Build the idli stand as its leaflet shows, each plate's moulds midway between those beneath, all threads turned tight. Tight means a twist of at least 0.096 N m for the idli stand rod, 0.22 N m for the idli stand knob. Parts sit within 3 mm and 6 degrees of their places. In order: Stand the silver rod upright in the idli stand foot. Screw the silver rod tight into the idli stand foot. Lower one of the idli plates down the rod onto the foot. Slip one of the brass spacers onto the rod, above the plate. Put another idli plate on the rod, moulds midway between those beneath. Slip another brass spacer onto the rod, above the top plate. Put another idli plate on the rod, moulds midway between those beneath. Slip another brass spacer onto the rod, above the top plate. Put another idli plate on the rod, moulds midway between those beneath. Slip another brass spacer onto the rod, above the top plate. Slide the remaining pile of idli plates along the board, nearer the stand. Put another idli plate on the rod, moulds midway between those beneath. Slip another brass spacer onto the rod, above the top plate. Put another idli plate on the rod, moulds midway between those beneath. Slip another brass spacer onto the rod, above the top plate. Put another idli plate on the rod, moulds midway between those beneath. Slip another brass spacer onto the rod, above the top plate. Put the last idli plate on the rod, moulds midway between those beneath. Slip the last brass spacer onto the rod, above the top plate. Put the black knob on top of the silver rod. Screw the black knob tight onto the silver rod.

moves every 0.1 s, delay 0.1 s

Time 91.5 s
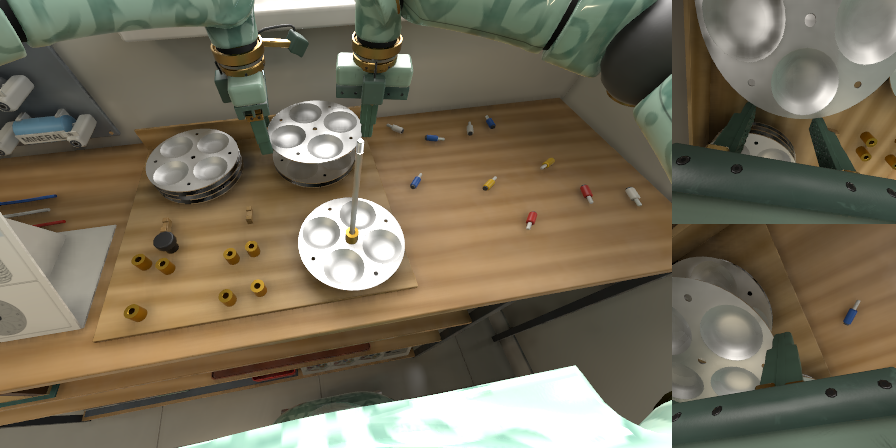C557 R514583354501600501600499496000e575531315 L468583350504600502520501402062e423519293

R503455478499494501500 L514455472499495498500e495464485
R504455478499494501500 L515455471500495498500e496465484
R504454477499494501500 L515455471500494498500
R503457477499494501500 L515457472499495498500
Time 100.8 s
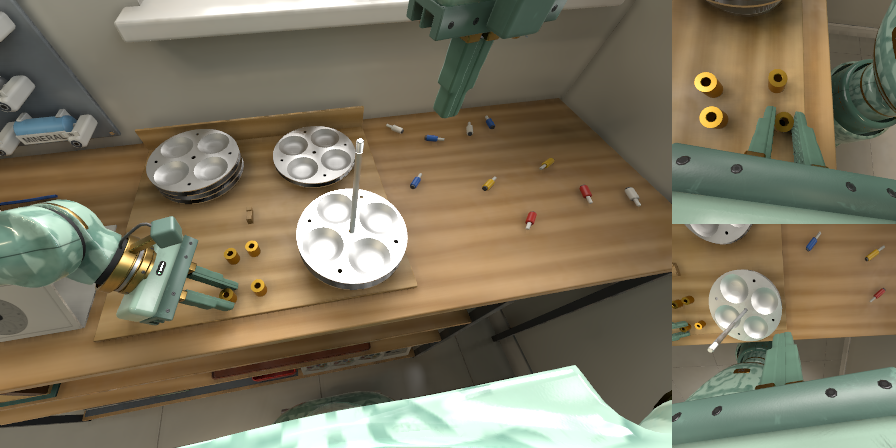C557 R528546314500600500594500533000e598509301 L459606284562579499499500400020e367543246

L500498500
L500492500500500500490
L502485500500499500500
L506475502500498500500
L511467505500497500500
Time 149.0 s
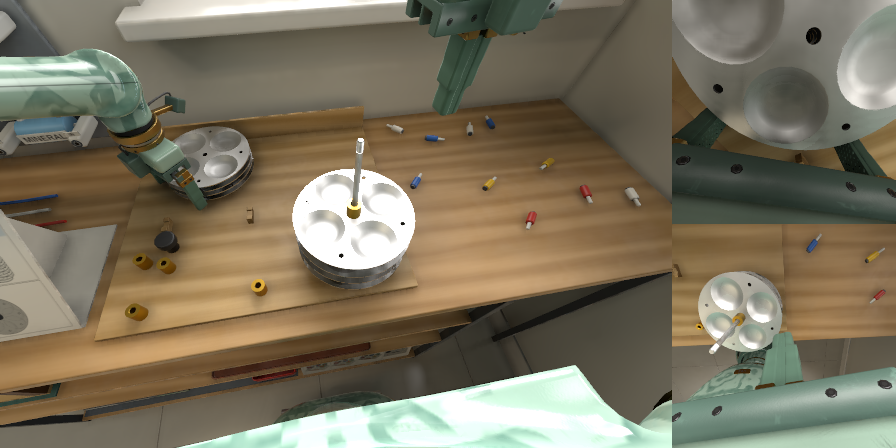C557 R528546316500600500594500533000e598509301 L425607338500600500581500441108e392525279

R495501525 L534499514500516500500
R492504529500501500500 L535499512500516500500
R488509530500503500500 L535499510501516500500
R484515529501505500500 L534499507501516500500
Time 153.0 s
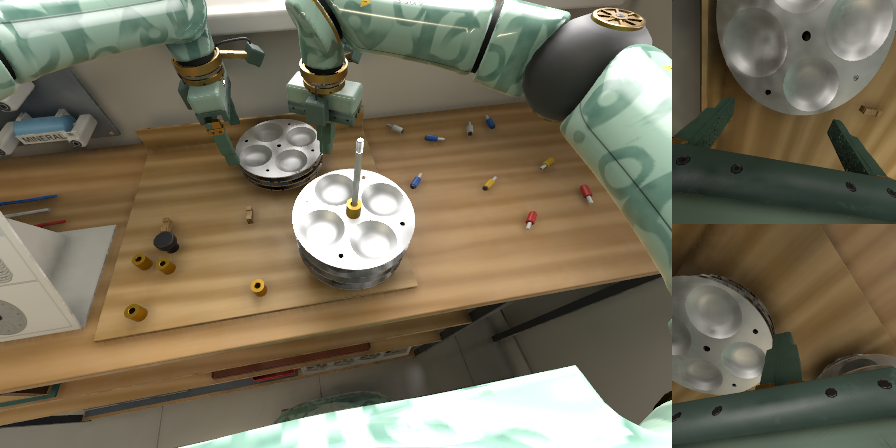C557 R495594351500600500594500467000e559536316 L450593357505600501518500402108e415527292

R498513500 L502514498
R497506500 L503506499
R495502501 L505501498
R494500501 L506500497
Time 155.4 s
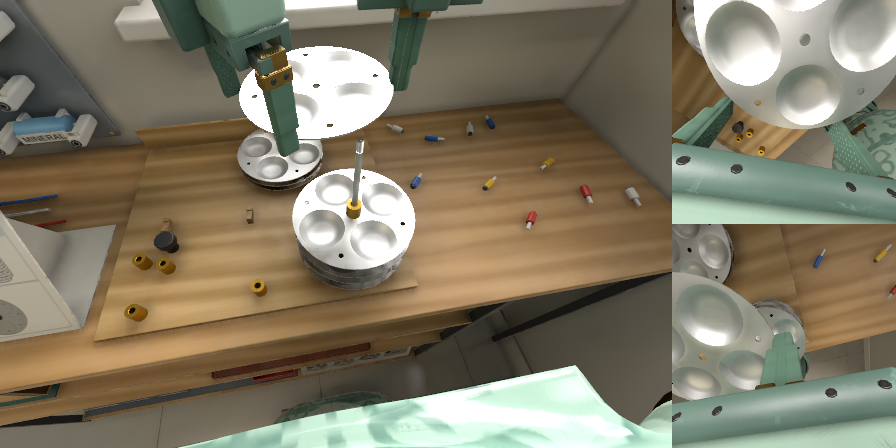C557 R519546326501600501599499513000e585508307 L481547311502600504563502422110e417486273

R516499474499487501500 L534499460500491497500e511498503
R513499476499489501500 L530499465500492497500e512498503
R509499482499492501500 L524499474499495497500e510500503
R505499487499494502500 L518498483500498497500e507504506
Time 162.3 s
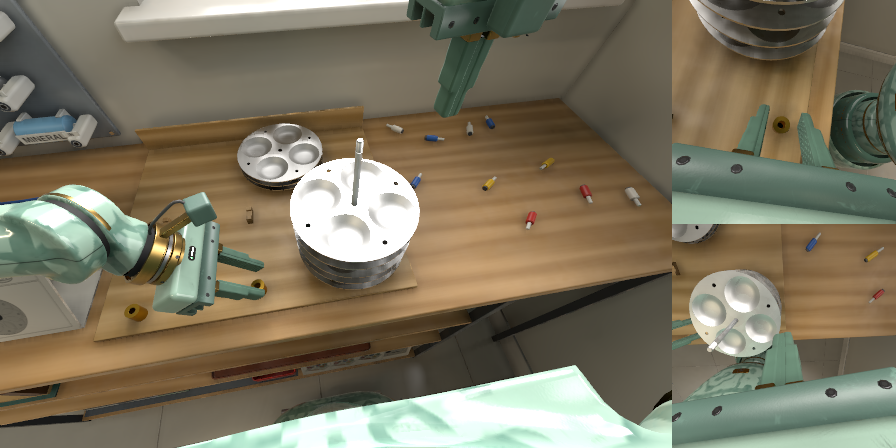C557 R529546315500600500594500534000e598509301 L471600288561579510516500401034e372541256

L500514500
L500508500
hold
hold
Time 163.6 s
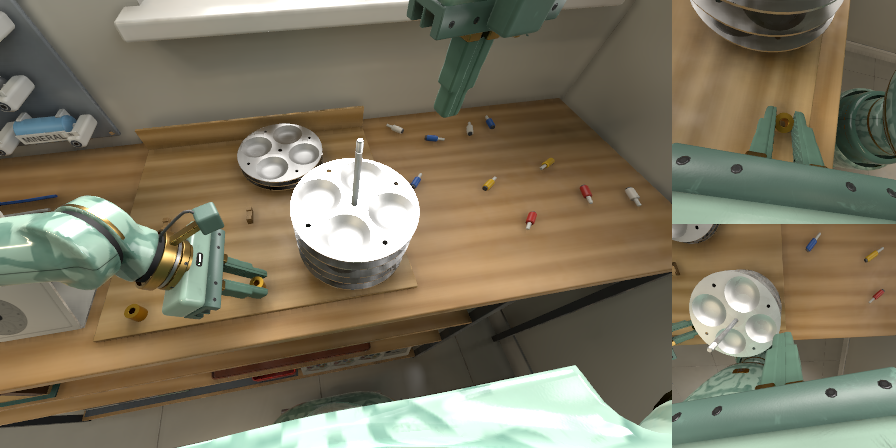C557 R529546314500600500594500534000e598509301 L471602288560579510516500401019e372543257

L510454504500497500500
L514451506500497500500e509467513
L517450508500496500500
L518451509500496500500
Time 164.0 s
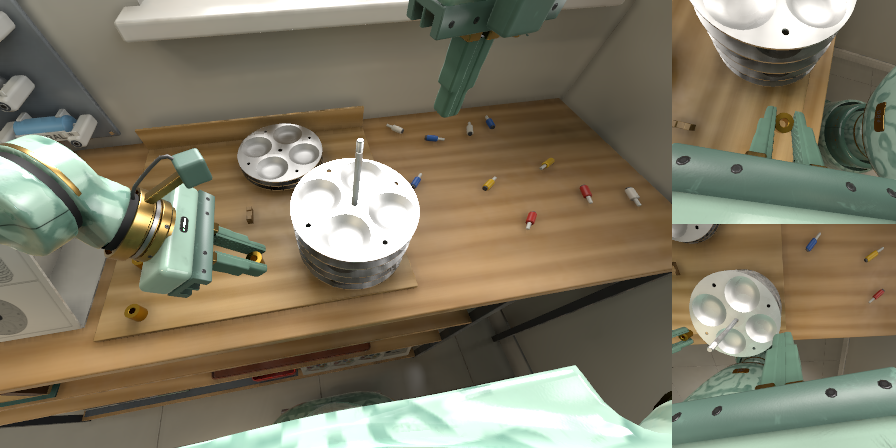C557 R529546314500600500594500534000e598509301 L475583290560579513521501402019e374531260

L521453510500496499500
L524455512500496499500
L527456514500496499500
L530457515501496499500
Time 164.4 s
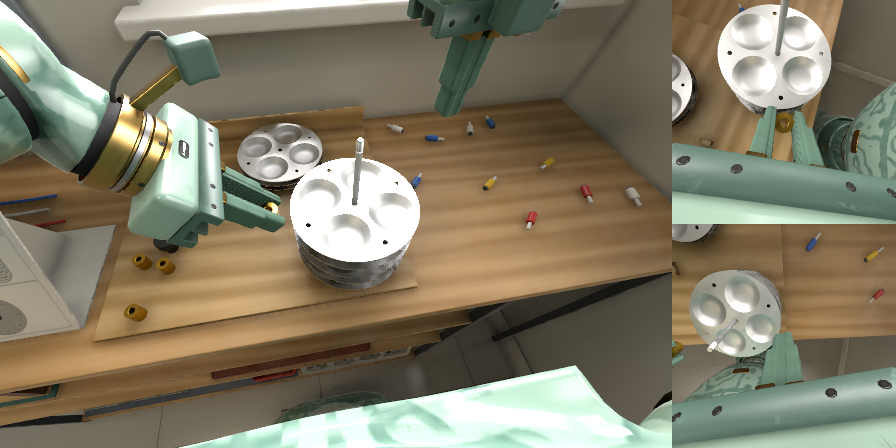C557 R529546314500600500594500534000e598509301 L484562295559579517527500404019e382516267

L531463516501496500500
L532470516500497500500e531474514
L530480516500498499500
L527488514
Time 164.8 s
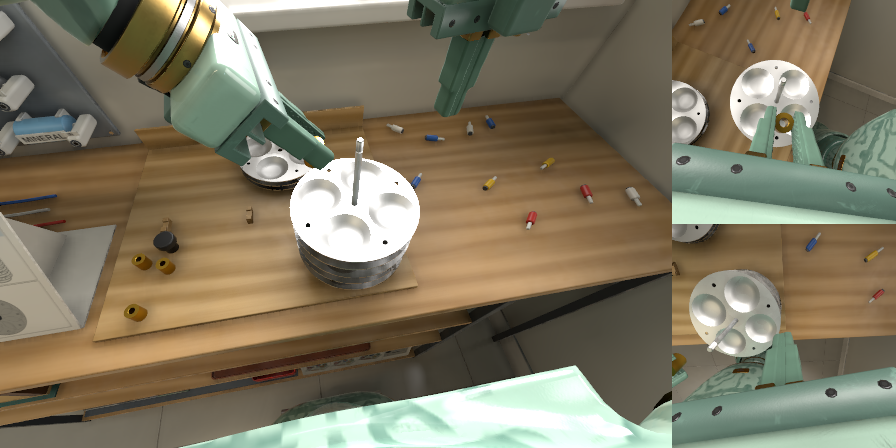C557 R529546314500600500594500534000e598509301 L498546302558579519532500405019e396503274

L519495510501499500500
L512499506
L506500503
L502500501
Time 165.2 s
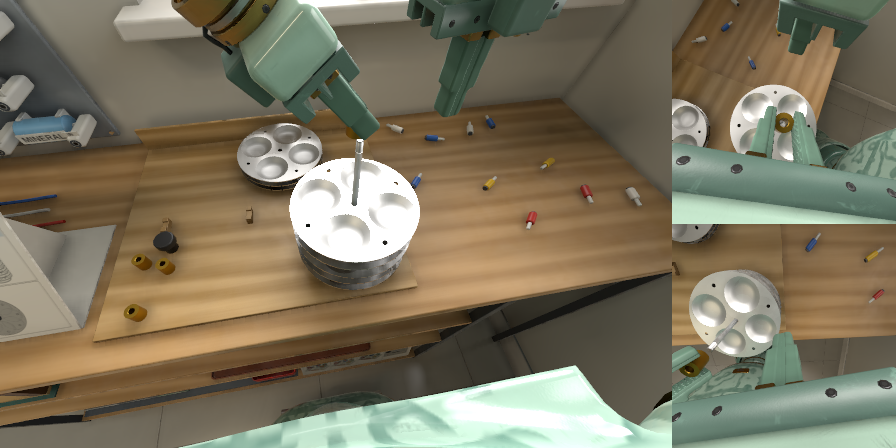C557 R529546314500600500594500534000e597509301 L507543307558579521534500406019e405500278

hold
hold
L500502499
L501504499
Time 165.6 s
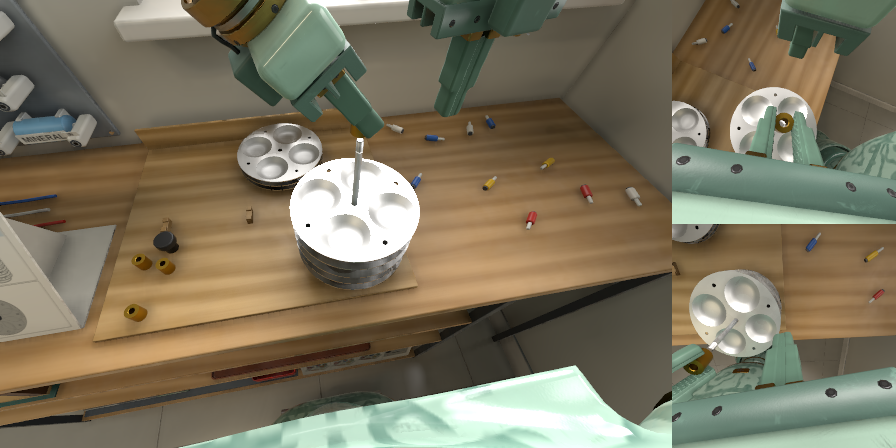C557 R529546314500600500594500534000e598509301 L508543307558579521534500406019e406500279

L501505500
L500506500
L500508499
L500509499
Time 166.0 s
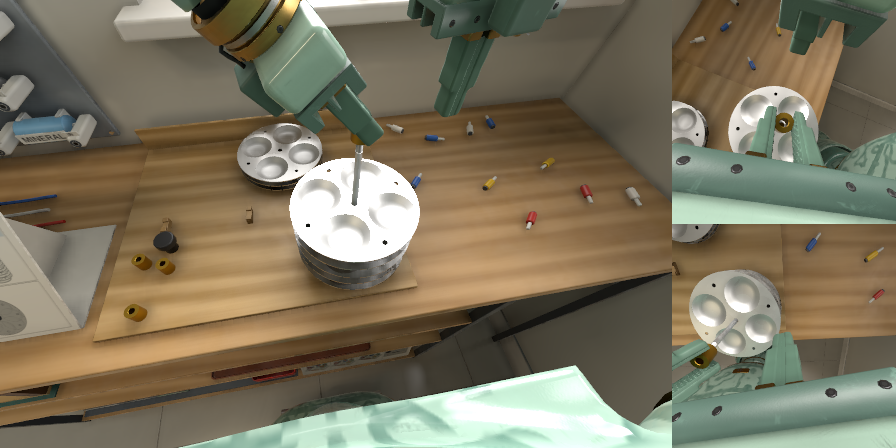C557 R529546314500600500594500534000e598509301 L508546307558579521533500406019e406502280

L500510499
L499510499
hold
L500501500
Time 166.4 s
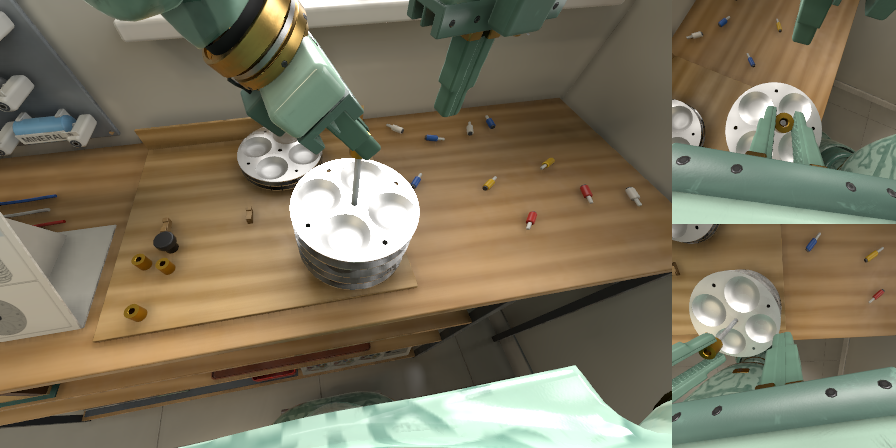C557 R529546314500600500594500534000e598509301 L508550307558579521534500406019e405504280

hold
hold
L500508499
L500518499
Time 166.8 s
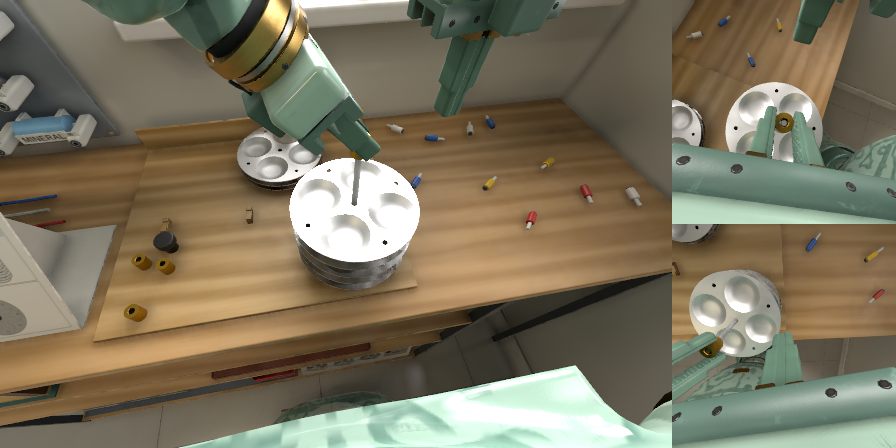C557 R529546314500600500594500534000e598509301 L508551307558579521534500406019e406504281

L500530500
L500538500
L499538499
L499531499
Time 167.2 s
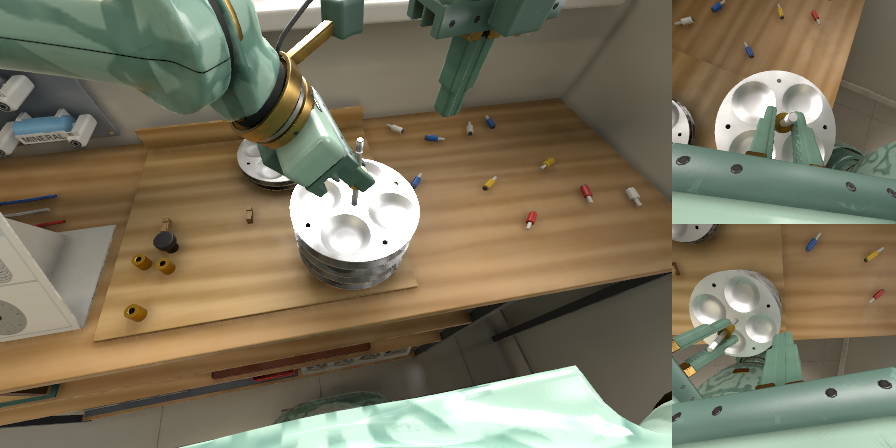C557 R529546314500600500594500534000e598509301 L508565307558579521534500406019e406510284

L500519499e501510504
L500510499500500500515e500502501
hold
hold
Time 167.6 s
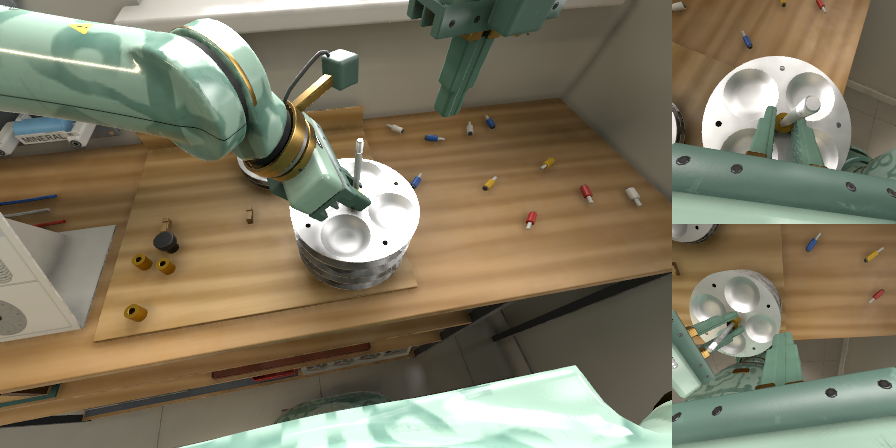C557 R528546315500600500594500534000e598509301 L508573307558579521534500406032e406515286

L500500500
hold
hold
hold
R499499505 L498497499
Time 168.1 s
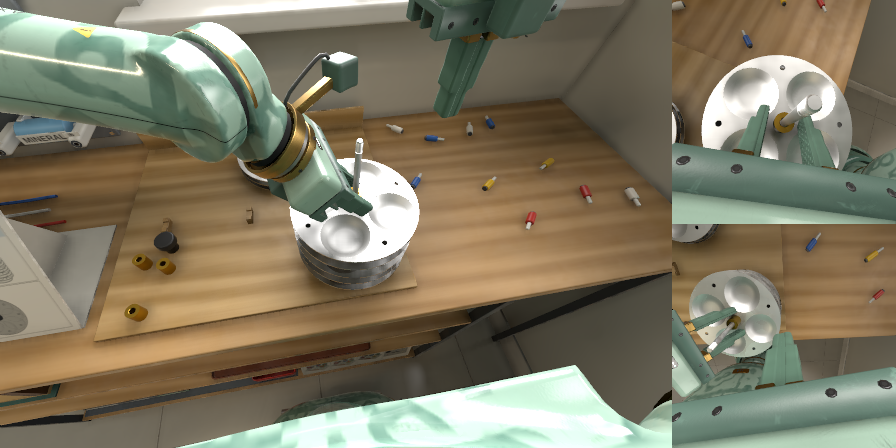C557 R529546315500600500594500534000e598509301 L508573307558579521534500406034e406515286

R498500511 L494495498500500500506
R495502518500501500500 L487493496
R492504523500502501500 L479492495500500501510
R488509527500504500500 L469492499499501503500
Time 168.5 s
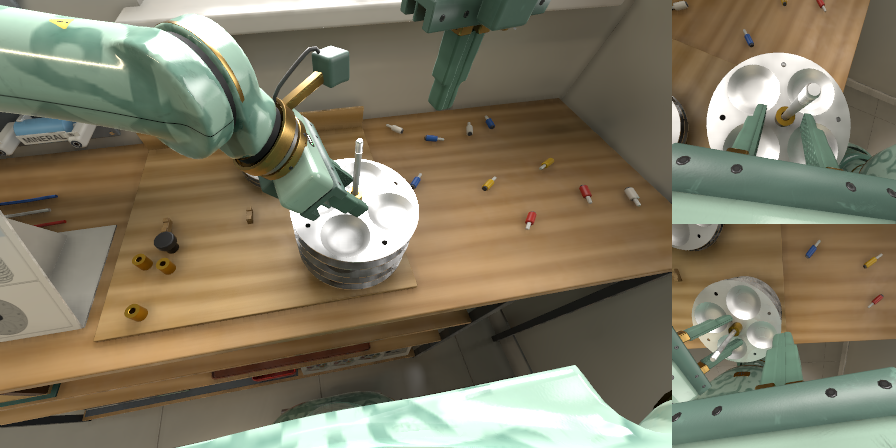C557 R527547319500600500594500533000e596509302 L505571306558579521534500406040e403514284

R484515528500506500500 L462494505498502506513
R479522526501509500500 L458498515497503510500
R477527524501511500500 L456502523496503513515
R475530523500512501500 L456506530496504515500
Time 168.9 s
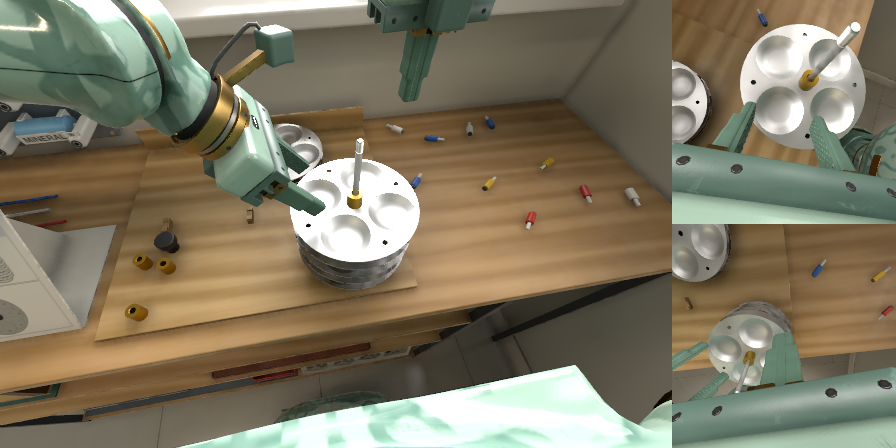C557 R521553331500600500597500524000e588512307 L490569309551584518531501405063e393514277

R474531522501512501500 L457509534496504515516
R474531521501512500500 L459512535496503515500
R474530521501512500500 L461514536496503515511
R475531521501512501500 L464516538496503514500
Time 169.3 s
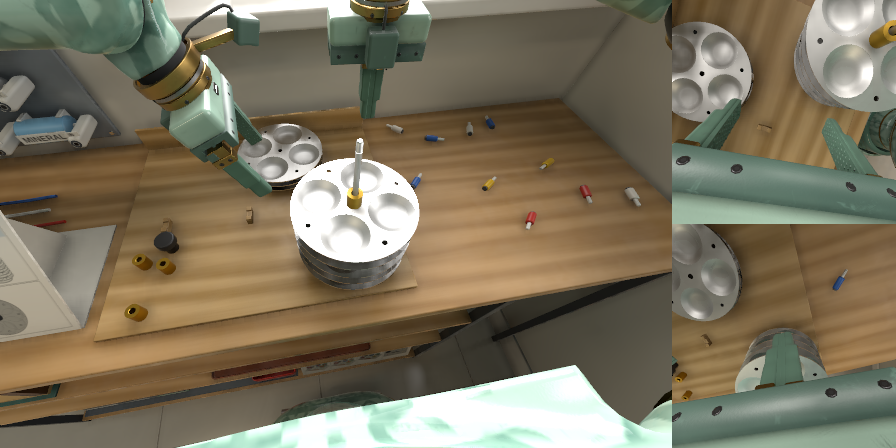C557 R510567341500600499600500506000e576520313 L471573323533594510526501403094e393514277

R476531521501511501500 L468519540497503512505
R479531519501510500500 L473522541498502511500
R483529517501507500500 L478523541498502510500
R489525514501504501500 L483522538499502509500e530514519
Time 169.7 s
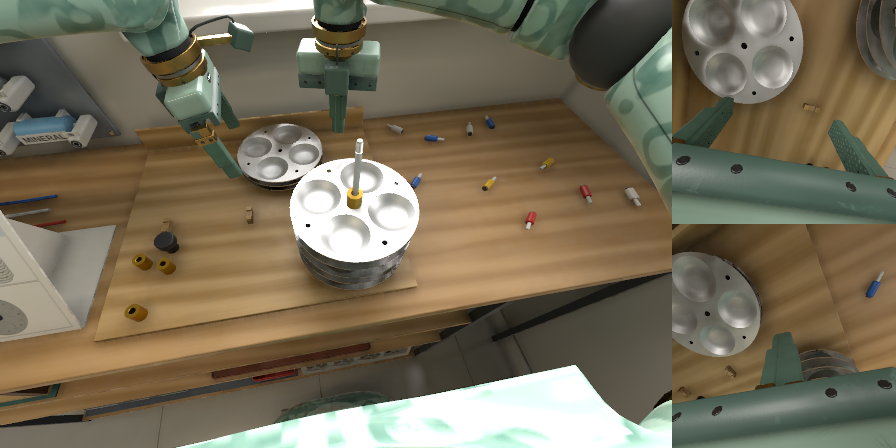C557 R500581350501600500599499490000e564528316 L457581341516599503521500402110e401519284

R494521511501503501500 L488520533500501507500e528514516
R497515507 L492514524500501505500e523513512
R498509503 L495509515e515509507
R500504501 L498504507501500502500
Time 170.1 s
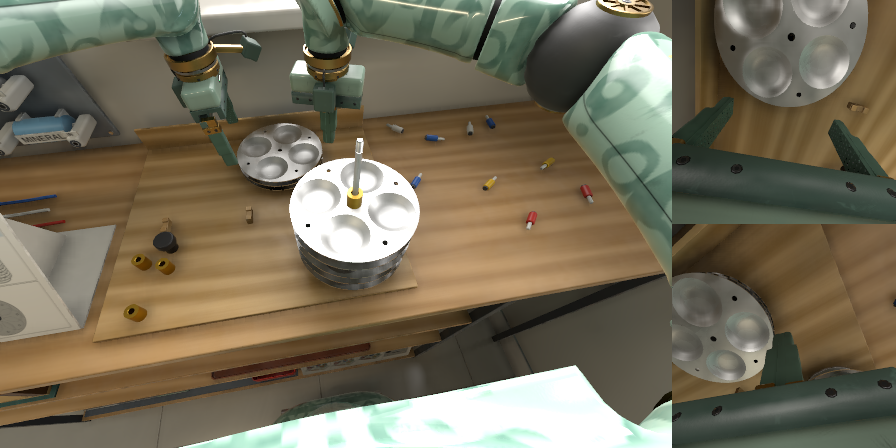C557 R496590355500600500599500485000e558534316 L451589355507600500518499402110e413525291

R501501500500500500500
R500499499
hold
R500499499
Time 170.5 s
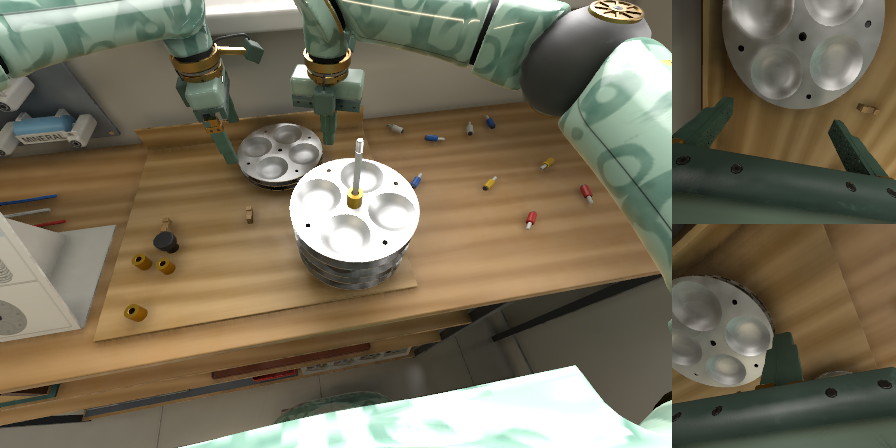C557 R496591356500600500599500485000e558535316 L450591357505600501518500402110e415526292

hold
R500504500 L500505500
R500514499 L500514500
R500520499 L500520500
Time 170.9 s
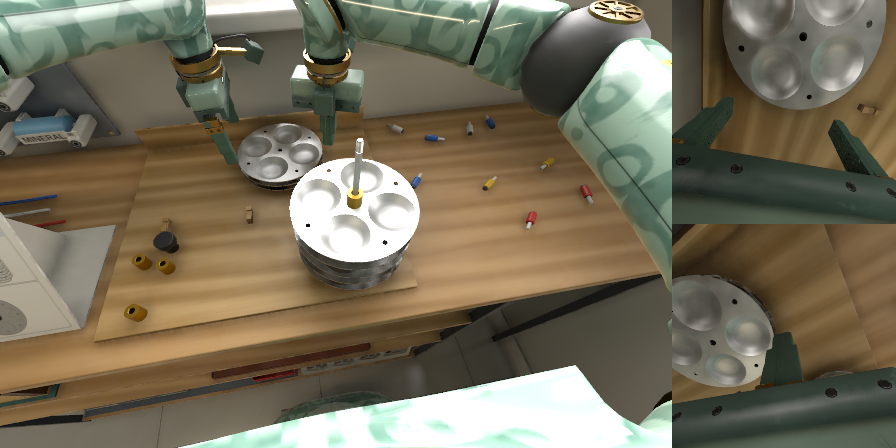C557 R496592356500600500599500485000e557535317 L450592357505600501518500402110e415527292

R500522500 L501521500
R499517500 L502517499
R497510500 L503510499
R496503500 L504504499
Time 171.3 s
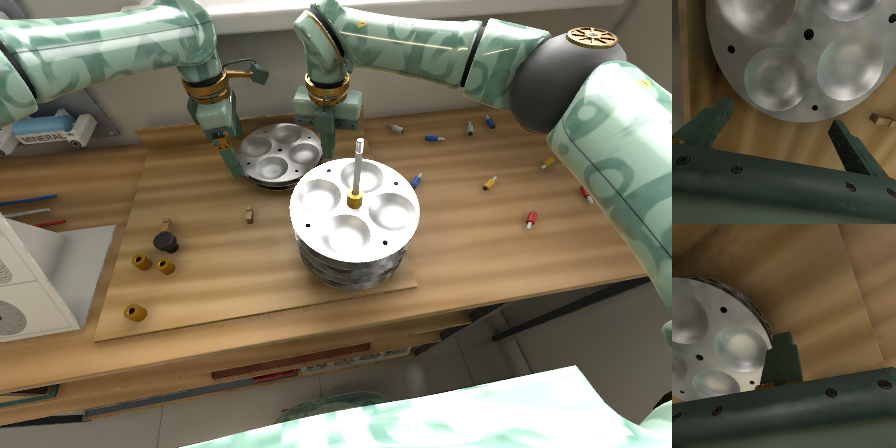C557 R496601356500600500599500485000e557540316 L451600357505600501518500402110e415532293

R494501500 L506500498
R494500500 L506499498
R496499500 L505499499
R496496500 L505496499
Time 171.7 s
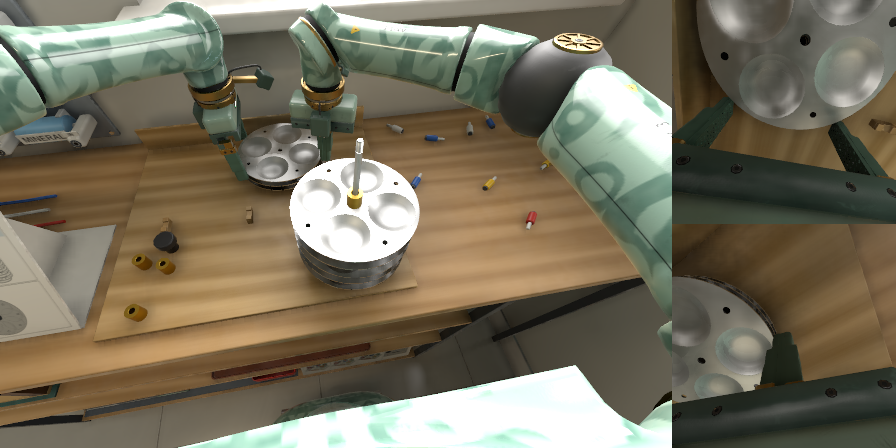C557 R494602356500600500599500485000e555541316 L452601357504600501519500402110e416532293

R496492499 L506492499
R497483497500499501500 L507484496500500498500
R500473494500498501500 L509474492500499498500
R502465491500497502500e511484500 L512466487500498498500e494474495
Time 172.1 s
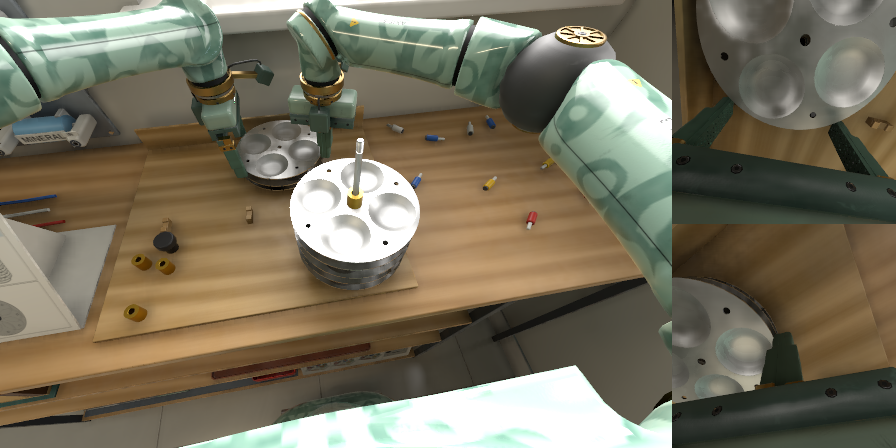C557 R495599356501600500599499485000e555539316 L452598356504600501519500402110e416530292

R505458487500496502500e515480500 L515459483500498499500
R508453485500495501500e515475499 L518454479500497499500
R509452483500494501500 L519452477500496498500
R510454482499494501500 L520454475500495497500
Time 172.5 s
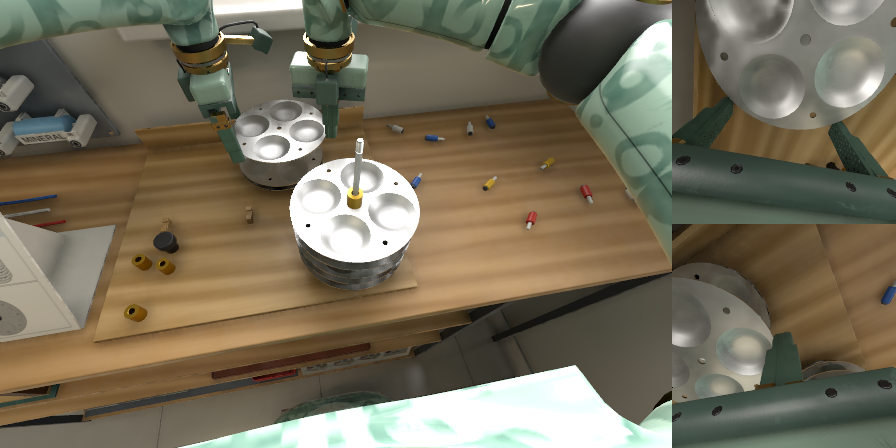C557 R498582352501600501600499490000e561530316 L456582350503600502524501403110e413518289

R511456480499494501500 L522456472499495498500
R513458478499493502500 L523458470499494498500
R515459476499492502500 L526459467500494498500
R515461474499492501500 L527462465500493498500
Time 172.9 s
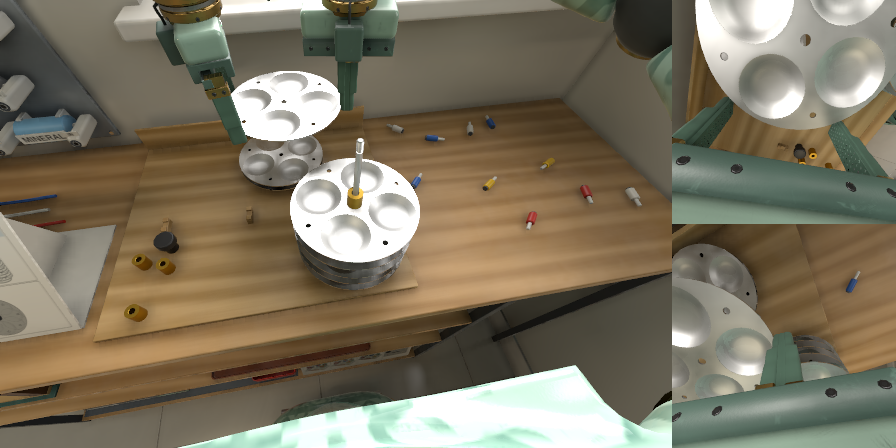C557 R505563345501600501600499499000e570518314 L463563338503600502533501406110e412504284

R515464473499491501500 L527465464499493498500
R516470472499491501500 L529471462499493497500e507471482
R517479471499491501500 L530479461500492497500
R519488469499490501500 L532487459500491498500e508482488
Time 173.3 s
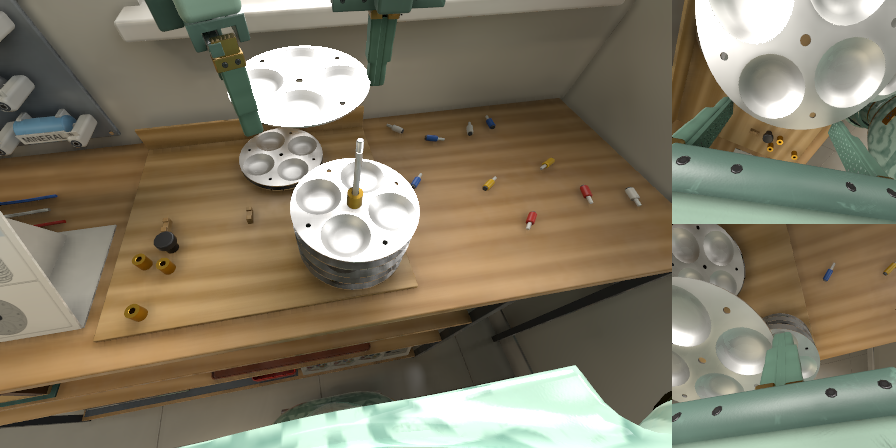C557 R513549334501600501599499511000e579509309 L472549323503600502544501410110e414491276

R519495468499489501500 L533494458500491498500e508489493
R518498468499490501500 L533498459500491498500e509492496
R517499470499491501500 L531499462500492498500e510494499
R513499474499492502500 L526499469500494497500e509497501
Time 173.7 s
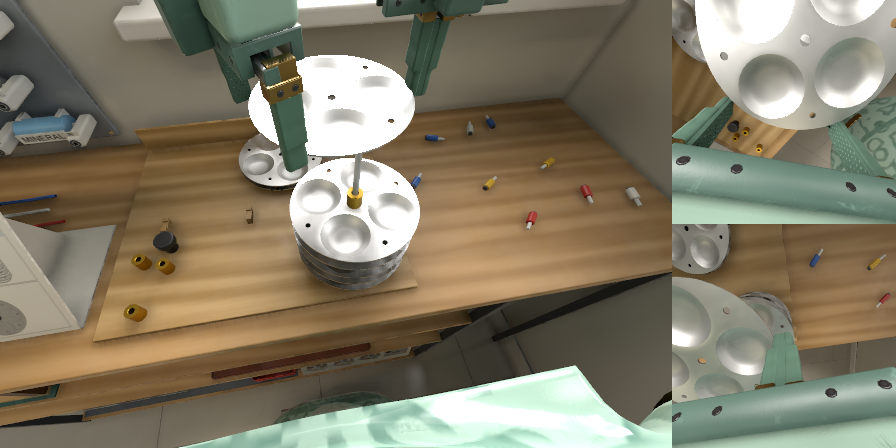C557 R523546322501600501597498525000e591508304 L484546305502600503556501417110e418484272

R508499481498494502500 L520499478500496497500e506501503
R502499488498496501500 L513499488500498498500e503504505
R498499494
L506498500
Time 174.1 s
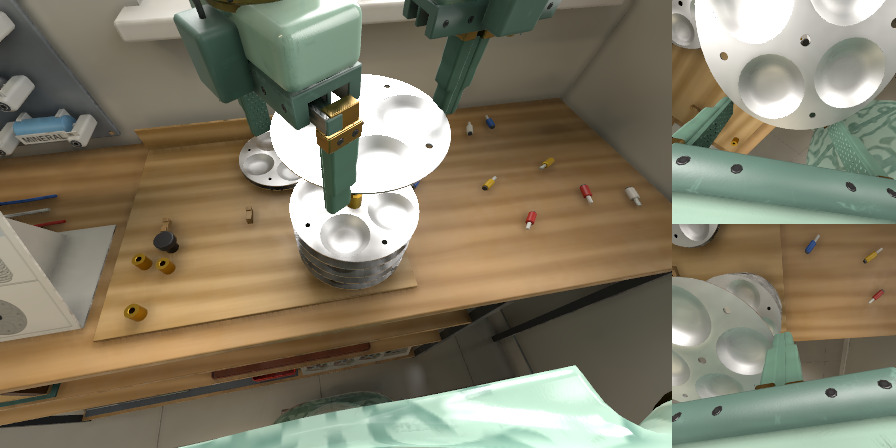C557 R528546315501600501594499533000e597509301 L491546295502600503563501422110e421483272

hold
hold
R496504496 L505503500
R497509496 L505508500
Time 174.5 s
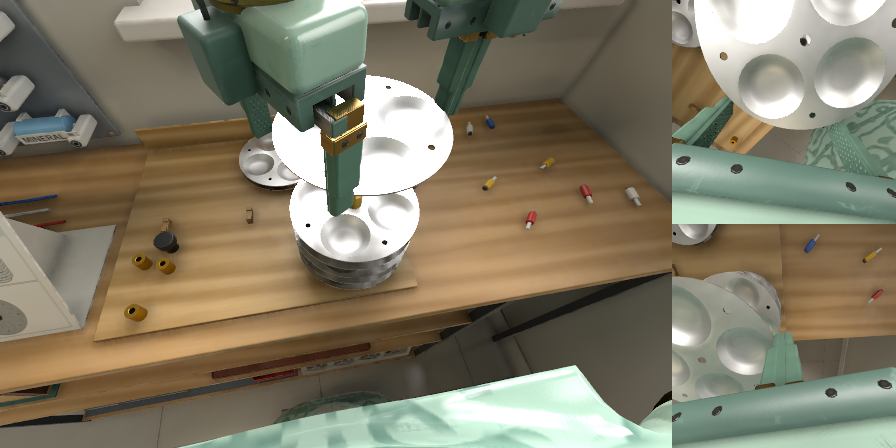C557 R528546315501600501594499533000e597509301 L491546295502600502563501422110e421483273

R497510496 L506509500
R497508497 L505507501
R496504497 L505503501
hold
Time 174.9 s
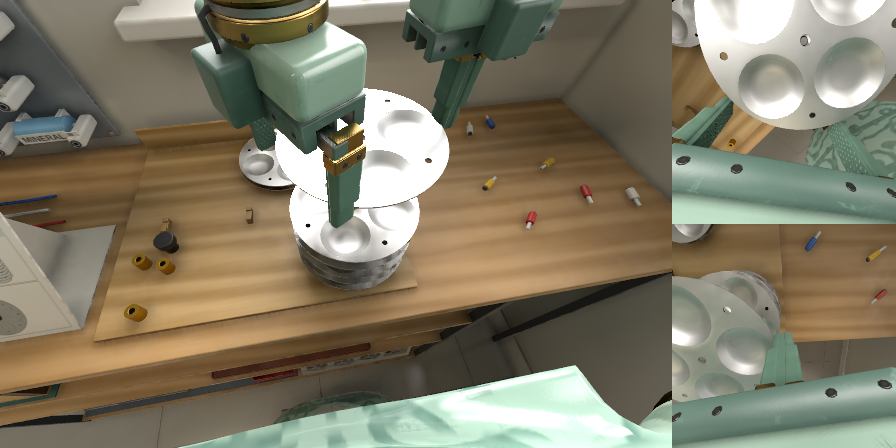C557 R529550314501600501594499533000e598512302 L491550294502600502563500422110e421485274

hold
R496503497 L505502501
R496506497 L505506501
R496508497 L505507501
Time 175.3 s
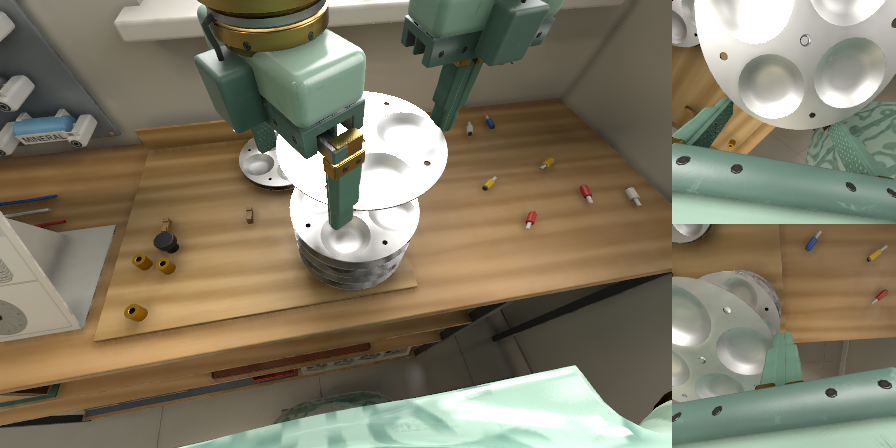C557 R529551315501600501594499533000e598512302 L491551294502600502563501422110e421485275

R496507497 L505506501
R496504497 L505503501
hold
hold
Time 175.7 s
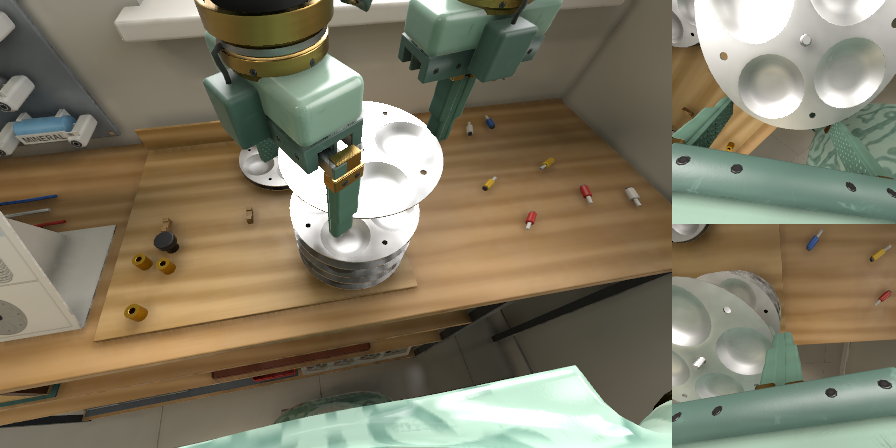C557 R529554315501600501594499533000e598514302 L491554294502600503563501422110e421486276

R495500498 L504500502
R494500499 L503500503
R496500497 L505500501
R498499495 L507499499
R497498495 L506498499
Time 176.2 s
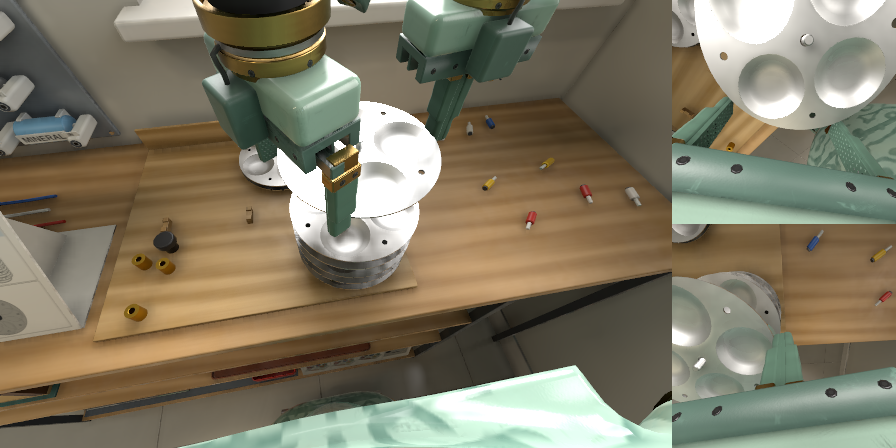C557 R528554315501600501594499533000e598514302 L491554294502600502563501422110e421487276

R494498496 L503497500
R495499498 L504497502
R498499499 L507498503
R498500498 L507500502
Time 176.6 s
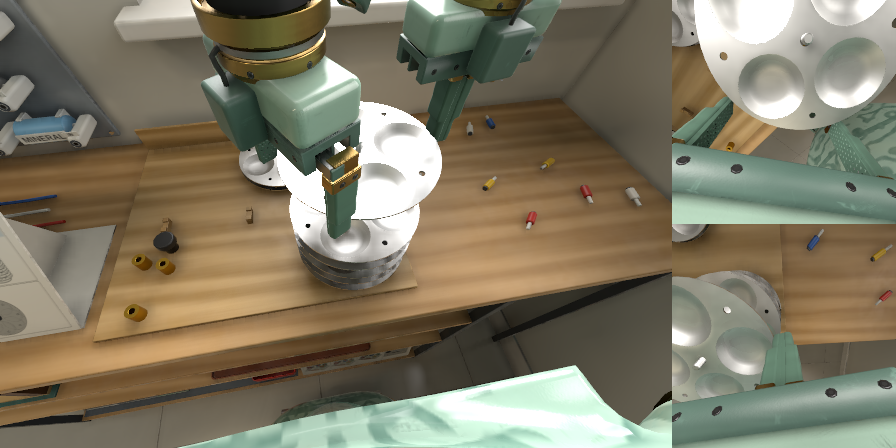C557 R528554314501600501594499533000e598514302 L491554294502600502563501422110e421487276

R496501497 L505500501
R495501497 L504500501
hold
hold
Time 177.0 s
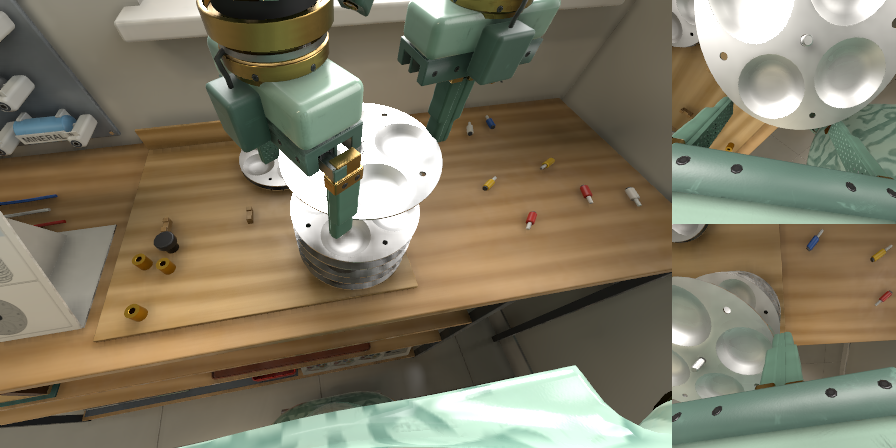C557 R528555315501600501594499533000e598514302 L491555294502600502563501422110e421487276

hold
R495505499499497501500 L506504500502498498500
R494512501499494501500 L507511499502495498500
R493521504499490502500 L509520498501492498500
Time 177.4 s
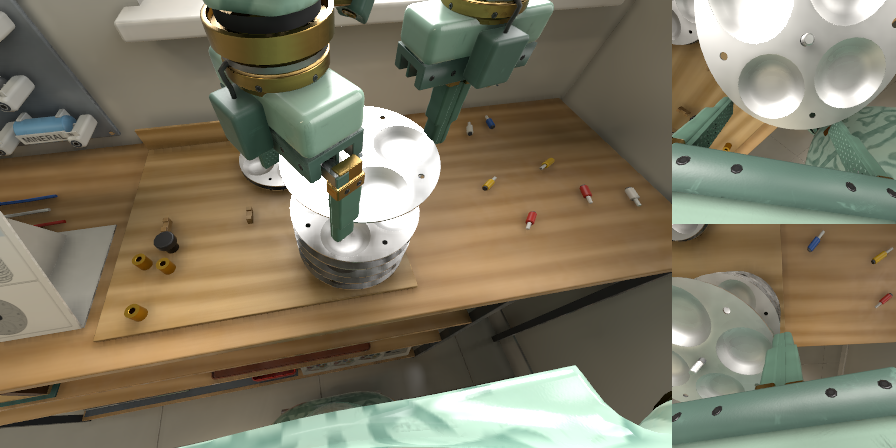C557 R528556315502600501594498535000e598514303 L492557294502600503565501424110e421487276

R492528506499487502500 L511526497501489498500
R492528505499488501500 L511526497501490498500
R493523502500490501500 L509522498502492498500
R494516500500493502500 L507515500502496498500
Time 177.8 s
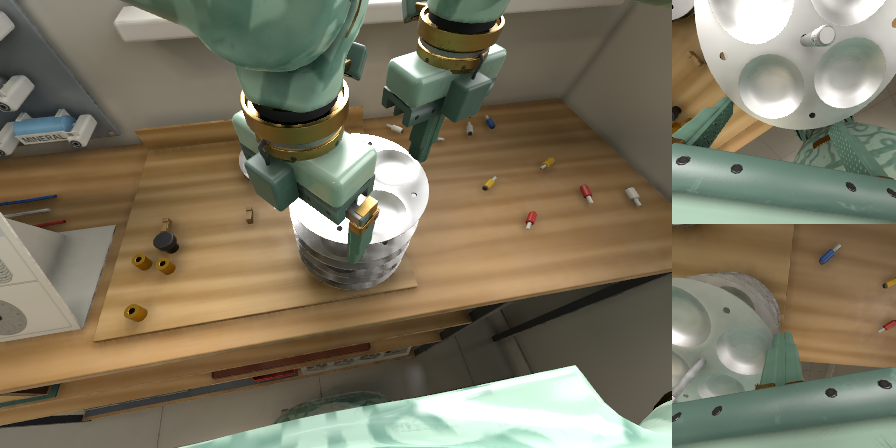C557 R527568319502600501587498550000e597520305 L494568292501600503577501436110e425489279

R496509498 L505507501
R499503499 L501502500
R502500500 L498500498
L498499498
